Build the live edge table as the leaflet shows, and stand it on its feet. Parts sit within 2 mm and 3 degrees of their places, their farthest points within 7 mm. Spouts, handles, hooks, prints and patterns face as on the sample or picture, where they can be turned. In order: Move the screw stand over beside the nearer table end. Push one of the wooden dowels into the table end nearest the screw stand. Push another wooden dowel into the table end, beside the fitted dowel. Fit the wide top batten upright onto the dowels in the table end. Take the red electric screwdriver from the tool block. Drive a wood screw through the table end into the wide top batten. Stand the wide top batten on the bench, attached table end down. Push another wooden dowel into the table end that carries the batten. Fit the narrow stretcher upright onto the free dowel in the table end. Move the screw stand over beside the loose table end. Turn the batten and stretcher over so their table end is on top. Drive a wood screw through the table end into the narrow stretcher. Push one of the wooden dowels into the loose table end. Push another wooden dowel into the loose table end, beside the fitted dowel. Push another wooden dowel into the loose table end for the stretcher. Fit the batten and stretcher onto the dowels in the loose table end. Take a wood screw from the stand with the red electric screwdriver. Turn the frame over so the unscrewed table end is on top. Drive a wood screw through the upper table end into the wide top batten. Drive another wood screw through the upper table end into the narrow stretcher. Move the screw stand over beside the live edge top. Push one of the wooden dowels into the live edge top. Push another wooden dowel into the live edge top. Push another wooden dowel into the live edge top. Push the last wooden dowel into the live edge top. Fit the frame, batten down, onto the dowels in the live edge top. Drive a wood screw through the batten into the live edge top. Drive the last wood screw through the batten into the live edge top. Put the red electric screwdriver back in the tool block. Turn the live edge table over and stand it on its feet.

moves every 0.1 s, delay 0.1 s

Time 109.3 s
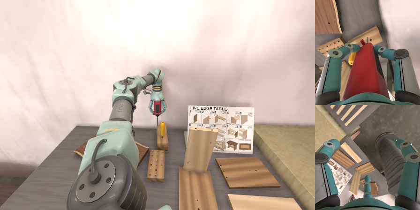C530 R633553234505600503406506465135t500425646i565537647m435538647e602509169 L497616429500600499493501600040t500525645i525487646m474486646e465554366 E564530

B515488555
Li456521466m544521467 B517487562
B519485568
B520484573
B521484576
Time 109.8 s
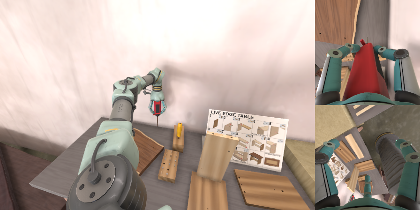C530 R633553235505600503406506465135t500425646i565537647m435538647e602509169 L496616429500600499493501600040t500525645i524486646m474485646e464554366 E564530

B522483580
B522482582
B523482583
B523483583
B523483583
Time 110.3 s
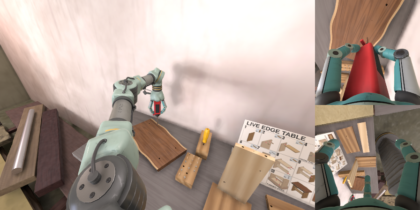C530 R633553235505600503406506465135t500425646i565537647m435538647e605509172 L496615429500600499493501600040t500525645i524486646m474485646e461554365 E564530

B522483580
B521483577
B520484573
L499497497 B518485568
B517487562
